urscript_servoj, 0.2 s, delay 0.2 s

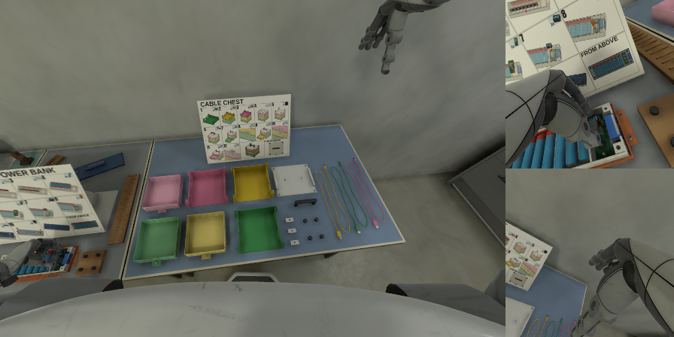R joints 69 72 -36 99 -107 89 -142, 630 -292 555, 0 0 -100, 100 0 0, 104, tips 9 -10 133, 25 112 135, 6 113 135, -11 113 131. L joints -32 46 22 84 84 -40 -28, 254 718 28, 8 -16 -98, -97 -26 -4, 0, tips 18 -39 122, 19 -63 124, 7 -48 71, -11 -45 63. Torso joints 877. Base. Camera 125 3 785, 57 1 -82, 1 -100 0
servoj([1.2070, 1.2564, -0.6204, 1.7280, -1.8694, 1.5468, -2.4720]) # right
rq_move(0) # right
set_thumb([0.009, -0.010, 0.133]) # right
set_index([0.025, 0.112, 0.135]) # right
set_middle([0.006, 0.113, 0.135]) # right
set_ring([-0.011, 0.113, 0.131]) # right
servoj([-0.5604, 0.8043, 0.3817, 1.4648, 1.4595, -0.6945, -0.4934]) # left
rq_move(254) # left
set_thumb([0.018, -0.039, 0.122]) # left
set_index([0.019, -0.063, 0.124]) # left
set_middle([0.007, -0.048, 0.071]) # left
set_ring([-0.011, -0.045, 0.063]) # left
set_torso([0.877])
set_base([0.000, 0.000, 0.0000])

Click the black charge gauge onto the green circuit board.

set_middle([0.007, 0.113, 0.135]) # right
servoj([-0.5504, 0.8024, 0.3784, 1.4467, 1.4712, -0.7000, -0.5042]) # left
rq_move(255) # left
set_thumb([0.019, -0.044, 0.120]) # left
set_index([0.020, -0.058, 0.121]) # left
set_middle([0.007, -0.048, 0.070]) # left
